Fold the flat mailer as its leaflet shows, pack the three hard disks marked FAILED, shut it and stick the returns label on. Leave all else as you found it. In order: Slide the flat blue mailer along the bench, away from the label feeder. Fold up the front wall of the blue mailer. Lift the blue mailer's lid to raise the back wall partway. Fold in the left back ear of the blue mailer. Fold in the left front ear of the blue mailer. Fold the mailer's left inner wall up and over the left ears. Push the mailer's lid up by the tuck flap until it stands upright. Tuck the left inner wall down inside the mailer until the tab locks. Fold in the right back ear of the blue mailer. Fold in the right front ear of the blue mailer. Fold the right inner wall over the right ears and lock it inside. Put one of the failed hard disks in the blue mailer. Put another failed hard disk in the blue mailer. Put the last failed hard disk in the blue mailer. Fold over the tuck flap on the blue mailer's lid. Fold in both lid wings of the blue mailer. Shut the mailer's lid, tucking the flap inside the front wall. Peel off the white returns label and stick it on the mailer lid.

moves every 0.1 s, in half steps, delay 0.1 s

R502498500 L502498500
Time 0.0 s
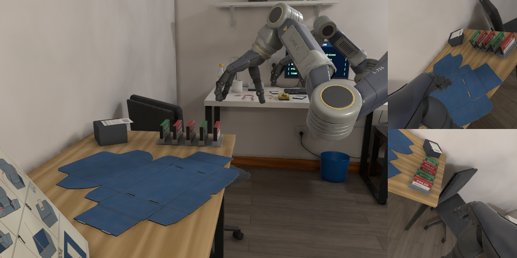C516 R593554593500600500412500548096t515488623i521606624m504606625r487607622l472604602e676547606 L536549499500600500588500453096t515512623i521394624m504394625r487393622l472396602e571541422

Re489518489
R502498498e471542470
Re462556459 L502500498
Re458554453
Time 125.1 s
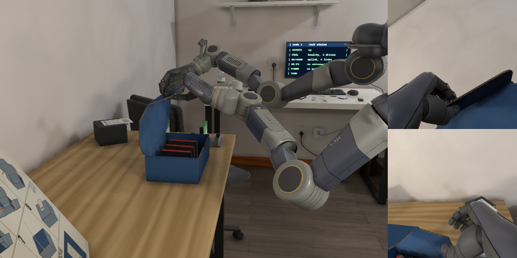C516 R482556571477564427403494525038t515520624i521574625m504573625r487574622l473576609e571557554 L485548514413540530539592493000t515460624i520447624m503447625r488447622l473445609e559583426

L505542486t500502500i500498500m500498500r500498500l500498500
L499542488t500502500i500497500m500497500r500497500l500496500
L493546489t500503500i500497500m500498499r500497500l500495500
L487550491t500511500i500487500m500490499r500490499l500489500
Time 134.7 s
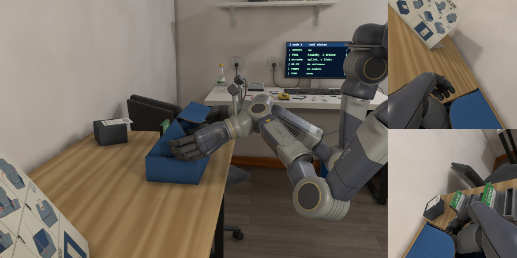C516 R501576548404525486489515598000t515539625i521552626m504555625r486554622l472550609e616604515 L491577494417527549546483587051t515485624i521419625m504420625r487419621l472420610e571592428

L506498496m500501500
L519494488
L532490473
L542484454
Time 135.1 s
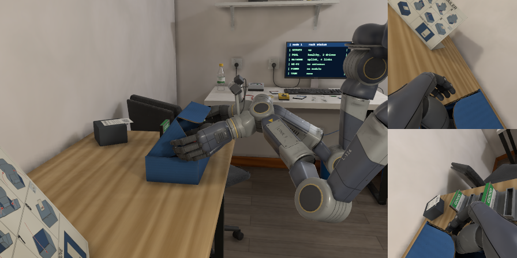C516 R501576548404525486489515598000t515539625i521552626m504555625r486554622l472550609e616604515 L494576492417527549546483587050t515486624i521421625m504421625r487420621l473418609e572592428

L537478441492506499500e527522460
L520468434477520492500e516516452
L505452441465532487500
L499432460459536487500
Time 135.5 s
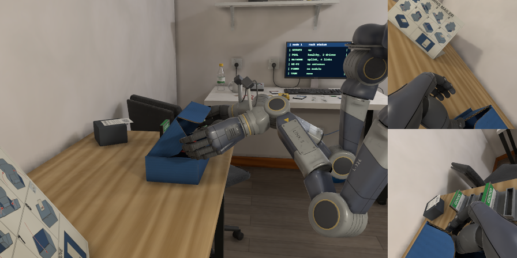C516 R501576548404525486489515598000t515539625i521552626m504555625r486554622l472550609e616604515 L500571480424537553554490584050t515486624i521421625m504421625r487420621l473418609e577597420

L495424486457538488500
R495510492 L494424519457538486500
L494432545455538486500
L493444563455538486500e415412539
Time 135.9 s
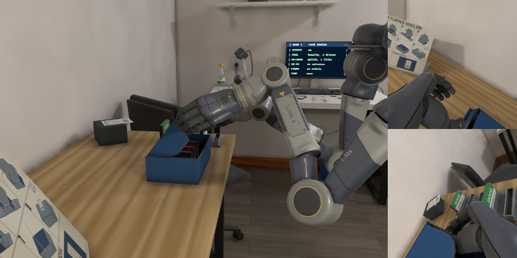C516 R501576548404525486489515598000t515539625i521552626m504555625r486554622l472550609e616604515 L500554482448565555578510562050t515486624i521421625m504421625r487420621l473418609e560585422

L492456573457538488500e431412542
L493466577459538487500e448416547
L493476579459538485500
L493484579459536487500
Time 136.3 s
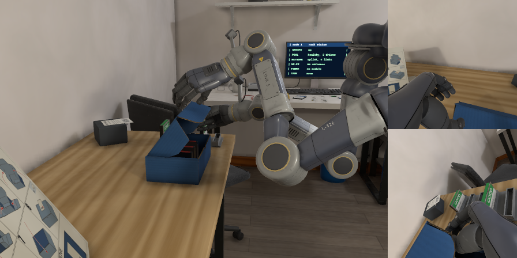C516 R501576548404525486489515598000t515539625i521552626m504555625r486554622l472550609e616604515 L499548496467583545592516536050t515486624i521421625m504421625r487420621l473418609e549570429

L495492577461534487500
L494500575463532489500
L494508569467532489500
L493516563469530489500
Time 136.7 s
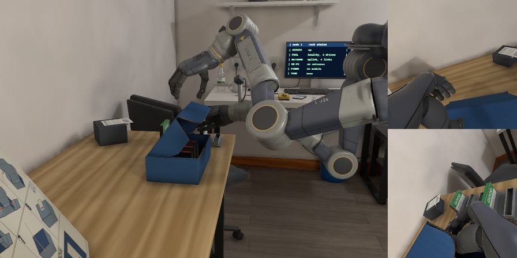C516 R501576548404525486489515598000t515539625i521552626m504555625r486554622l472550609e616604515 L498547512486596523599513507050t515486624i521421625m504421625r487420621l473418609e545553441

Rt505520492i499488495m500496498r502492496 L492526553469528491500
L491536541471524492500
L494540525480518496500
L501540508492510499500
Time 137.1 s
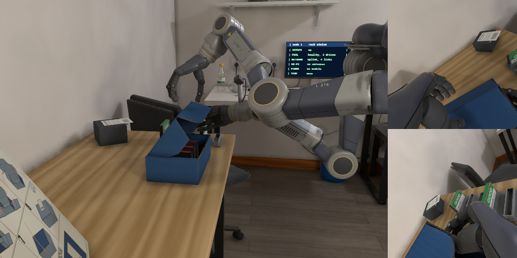C516 R501576548404525486489515598000t516539625i523552626m504554625r487554622l472550609e616604515 L497553522496600503599504485050t515486624i521421625m504421625r487420621l473418609e548543452

L506538497
L510528495
L510518495
hold
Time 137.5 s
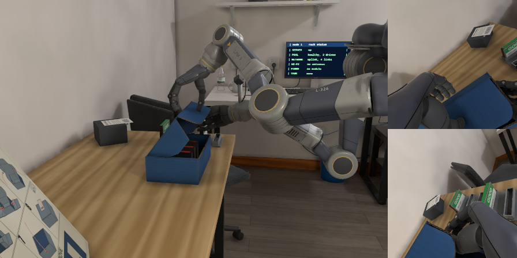C516 R501576548404526486489515598000t516539625i523552626m504554625r487554622l472550609e616604515 L498560523496600501598504482050t515486624i521421625m504421625r487420621l473418609e548546452

Rt503520493
hold
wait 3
L500502496
hold
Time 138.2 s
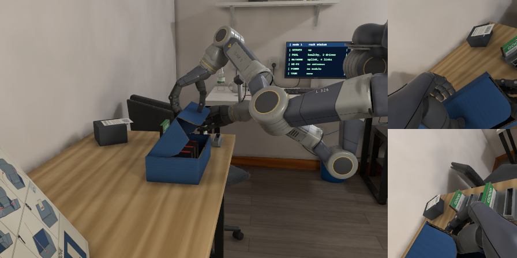C516 R501576548404526486489515598000t516539625i523552626m504554625r487554622l472550609e616604515 L498561523496600501598504482050t515486624i521421625m504421625r487420621l473418609e548547451

Lt500501500
hold
L500500498
R502498498500500500500 Lt499500500
hold
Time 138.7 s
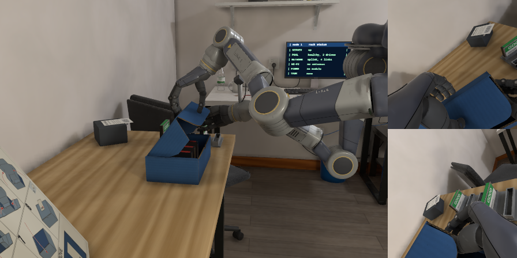C516 R501576548404525486490515598000t515539625i523552626m504554625r487554622l472550609e616604515 L498561523496600501598504482051t515486624i521421625m504421625r487420621l473418609e548548451

R500500496
hold
R502498498500500500500
hold
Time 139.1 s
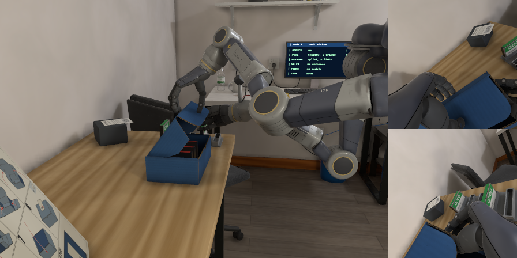C516 R501576548404525487490514598000t515538625i523551626m504554625r487554622l472550609e617604515 L498561523496600501598504482050t515486624i521421625m504421625r487420621l473418609e548548451

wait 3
Rt502510497i498494498m500498500r501496498
Rt500501500i500499500m500499500r500499500 Lt500500501
Rt500499500i500502500m500502500r500502500l500502500
Rt500498500i501503500m500503500r500503500l500503500
Rt500497499i500504499m500504499r500504500l500505500
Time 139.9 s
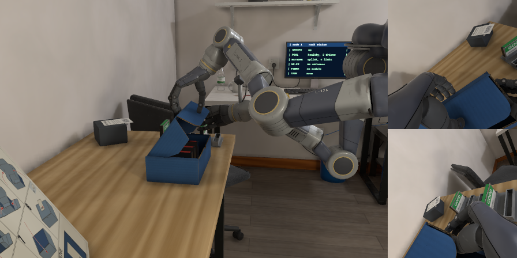C516 R502576548404525487490514598003t515536625i522553626m504555625r487555622l472551609e617604515 L498561523496600501598504482050t515485625i521421625m504421625r487420621l473418609e548548451

Rt500493499i500510499m500508500r500508500l499510500 Lt500501500
Rt500488499i499516500m500513500r501509499l500517500
Ri499513501m500510501r501509500 Lt500501499
Ri499507500r500507500l501509500
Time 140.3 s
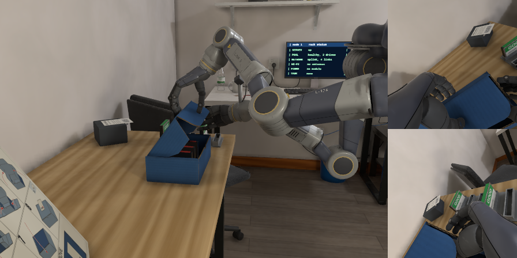C516 R502576548404525487490515598018t515530624i522562625m504563625r487563622l472561609e617604515 L498561523496600501598504482050t515486625i521421625m504421625r487420621l473418609e548548451

Rt500497500l500505500
Rt500498500l500503500
Rr500501500
R508500497498496496500
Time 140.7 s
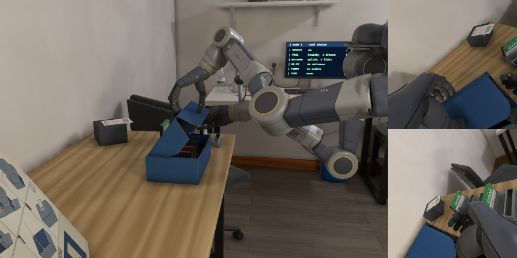C516 R502576548404525487490515598030t515524624i521569625m504569626r487569622l472572609e617604515 L498561523496600501598504482051t515486624i521421625m504421625r487420621l473418609e548548451

R518502496496494494500
R535498505t500501500
R554490521
R564484545 L506506496500500502500
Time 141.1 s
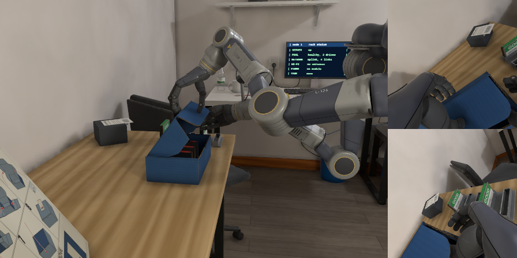C516 R507576549405527483488517598031t515523624i521569625m504569626r487570622l472572609e621604515 L498561523496600501598504482051t515486624i521421625m504421625r487420621l473418609e548548451

R564484571 L511520493501502506500
R556484590 L511534493501502514500
R543480601 L510546495504500520500
R528480594512492499500 L512552495506500528500
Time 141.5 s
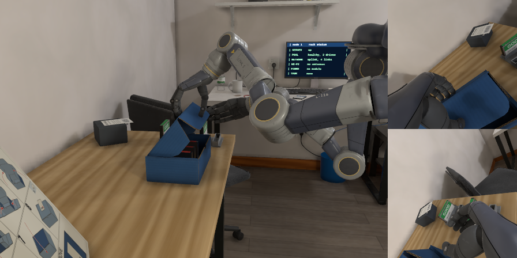C516 R519573563405527483488517598030t515524624i521569625m504569626r487570622l472572609e624604516 L499565522491600502598509481051t515486624i521421625m504421625r487420621l473418609e549553449

R514482571534478497500 L511554493507500534500t500499500
R498486552550470498500 L516552495507500536500t499498501
R484488548556468497500 L516548495507500536500
R470490545558466497500 L518542494507500532500t499497501
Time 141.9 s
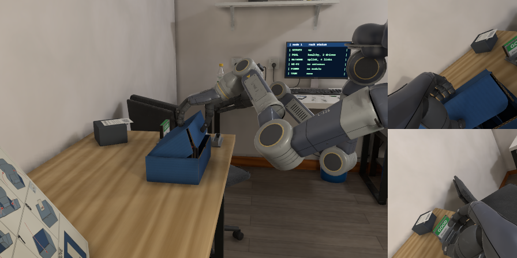C516 R522569580408533477474497597030t515524624i521569625m504569626r487570622l472572609e616603520 L501575522468595506593532482052t516487624i521420625m504420625r487420621l473418609e552566441

R459492540560466497500 L518536494504500524500t500498500r500503500l500502500
R455494534560466497500 L520528494501500508500t500493499i500503500m500502500r500506500l500506500
R454496530560466497500 L527518492497500488500i500505500e502504500
R454496526558466497500 L529516491495500470500m500505499r500501500e497492510
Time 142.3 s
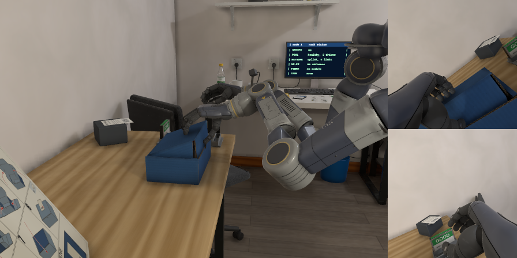C516 R514569589416547471450459576030t515524624i521569625m504569626r487570622l472572609e606599531 L504582521453588509586548483053t515487625i521419625m504418626r487422621l473420609e555575436

R454496524558468497500 L524518494492500458500t500495499i500506500m500506499r500501500l500502500e496484518
R456498522556468497500 L516520497493500462500t500505500i500499500m500502500r500495500l500494500
R458502522554470497500 L508518497496500474500i500497500r500496500l500494500
R460504520550472498500 L504514498497500486500i500496500
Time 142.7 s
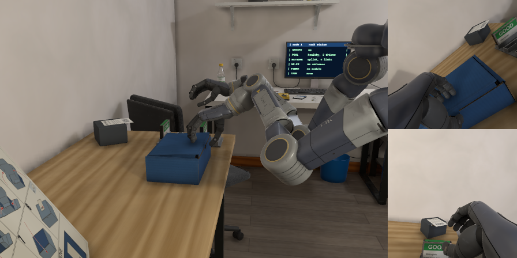C516 R502569596426562474433434533030t515524624i521569625m504569626r487570622l472572609e596589548 L510587520479598504596522482045t515482624i521423625m504421625r487422621l473421610e555572440

R461506517546474498500 Li500498500
R469510515544476498500 L502502498
R477516510540478497500
R486514503530484497500 Li500501500
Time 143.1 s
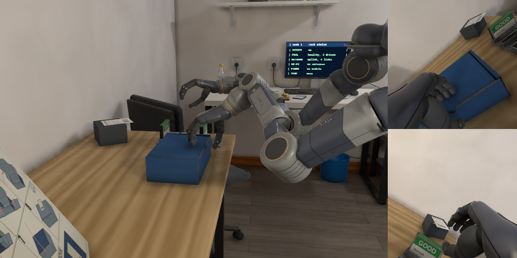C516 R495571600431570481429430499030t515524624i521569625m504569626r487570622l472572609e591581555 L510588520482598503597518482051t515486624i521420625m504420625r487420621l473418609e555572440

R496508500
hold
R502498498500500500500
Lm501502499
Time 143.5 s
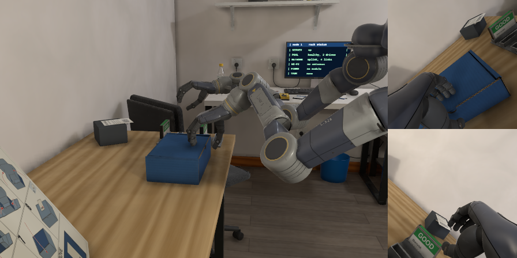C516 R493574601433573486429432484030t515524624i521569625m504569626r487570622l472572609e590578558 L510589520482598503597518482051t515486624i521421625m504420625r487420621l473418609e555572440

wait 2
L502476498t500496500i500504500m500504500r500504500l500503500
L502450498t500490500i500506500m499510501r500505500l500510500
L502426498t500495500m499504501r500505500
L502418498t500496500i500505500m500504500r500505500l500504500
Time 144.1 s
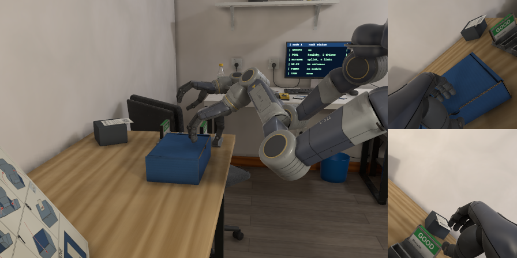C516 R493574601433573486429432484030t515524624i521569625m504569626r487570622l472572609e590578558 L510584520483598503597518482043t515482624i521424625m504425625r487423621l473422609e554570441

L502436498t500497500i500505500m500503500r500505500l500502500
L502462498m500503500r500504500
L500484498t500499500i500501500m500501500
L500494498t500492498i500504499m500502499
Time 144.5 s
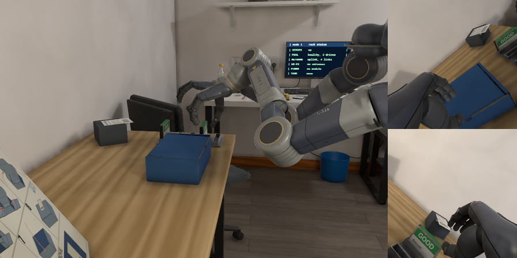C516 R493574601433573486429432484030t515524624i521569625m504569626r487570622l472572609e590578558 L511571520483598503597518482032t515477624i521430625m504430625r487429621l473428609e551563445

Lt500498500i500502500m500501500
Lt500492498i500504499m500503499
Lt500503501i500498500m500499500
hold
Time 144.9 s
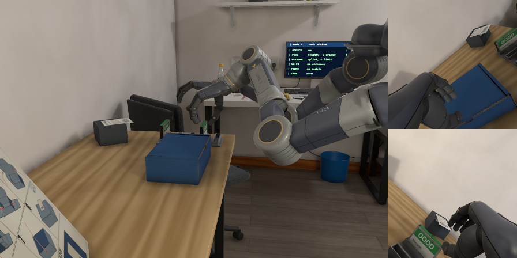C516 R493574601433573486429432484030t515524624i521569625m504569626r487570622l472572609e590578558 L510570520483598503597518482024t515471623i521434625m504432625r487430621l473428609e551563445

Li500497501m500498501 B502497502
B508489509
B516477518
B524466525
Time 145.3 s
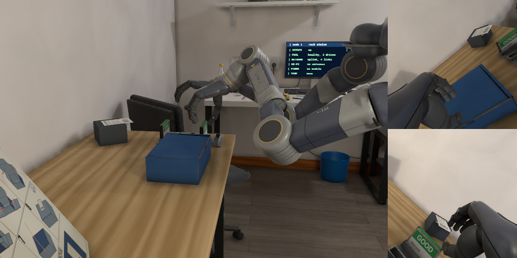C516 R487573601433573484429431482030t515524624i521569625m504569626r487570622l472572609e584578562 L507569520482598503597518484030t515475624i521430626m504430626r487430621l473428609e549563448

B530458531
B533454535
B534452536
B533455534
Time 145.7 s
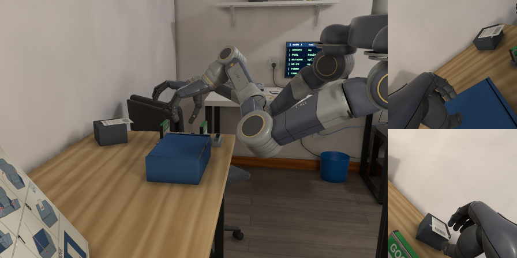C516 R465574607435573478431432476030t515524624i521569625m504569626r487570622l472572609e569578574 L492570529482598501598518493030t515475624i521430626m504430626r487430621l473428609e543563457

B529460530
B522469524
B515479517
B507490508
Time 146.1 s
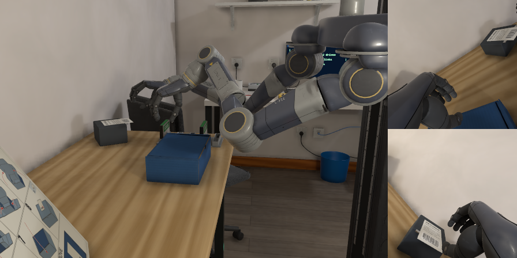C516 R444575610438573472433432471030t515524624i521569625m504569626r487570622l472572609e550578586 L478571534483598499598517501030t515475624i521430626m504430626r487430621l473428609e534563467

hold
hold
hold
hold
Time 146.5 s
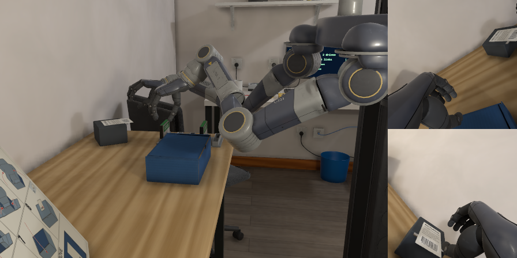C516 R444573609438573472434432470030t515524624i521569625m504569626r487570622l472572609e547578588 L478570533482598500598518502030t515475624i521430626m504430626r487430621l473428609e533563468

hold
hold
hold
hold
